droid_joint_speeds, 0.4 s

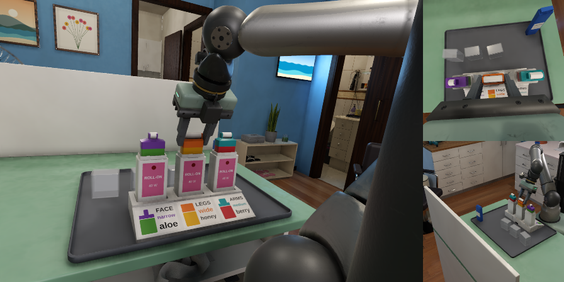R joints -61 -46 -36 134 -48 68 -126, 345 -54 170, 47 -10 -87, -21 -98 0, 46. Torso joints 317. Base. Camera -59 220 277, 76 -61 -22, -61 -79 9

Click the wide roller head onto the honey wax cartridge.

[0.00, 0.00, 0.00, 0.00, 0.00, 0.00, 0.00, 0.45, 0.000, 0.000, 0.000, 0.000]
